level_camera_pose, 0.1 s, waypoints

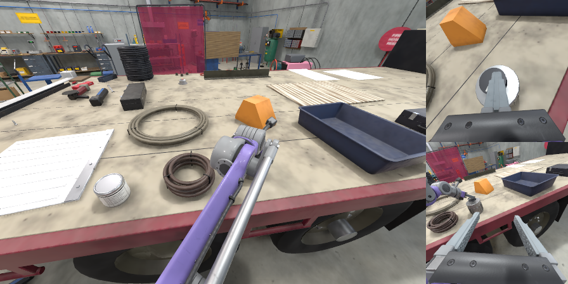R 316 258 -5, 19 29 94, 92 27 -27, 80. L 198 379 480, 42 62 67, 74 19 -64, 0. Camera 548, 0 60 80, 100 0 0
R579565249519529594592527473080 L550595370542562567574519436000

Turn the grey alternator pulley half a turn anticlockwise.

L550596372542562566575518436000
